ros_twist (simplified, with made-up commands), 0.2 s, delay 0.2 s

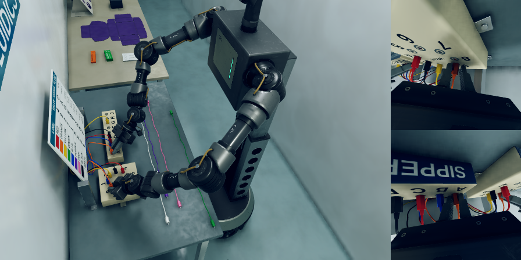R 649 -2 68, 66 38 -65, -50 87 0, 14. L 673 205 68, 54 -53 -65, 71 71 0, 20. Base. Camera 596 909 1155, -26 -63 -73, -95 30 8

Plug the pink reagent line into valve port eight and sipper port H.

right_twist: {linear: {x: -0.013, y: -0.007, z: 0.049}, angular: {x: -0.05, y: 0.07, z: 0.00}}
right_gripper: {position: 0.029}
left_twist: {linear: {x: -0.012, y: 0.015, z: 0.048}, angular: {x: 0.04, y: 0.09, z: 0.00}}
left_gripper: {position: 0.029}
cmd_vel: {linear: {x: 0.000, y: 0.000}, angular: {z: 0.00}}
